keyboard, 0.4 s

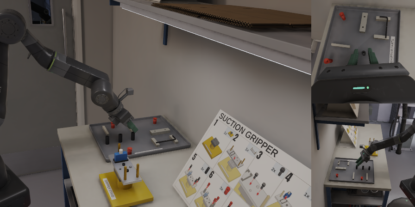R -63 579 1132, 50 79 36, 59 0 -81, 30. Base. Camera 644, 2 38 92, 100 -6 0

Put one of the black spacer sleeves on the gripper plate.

> f25
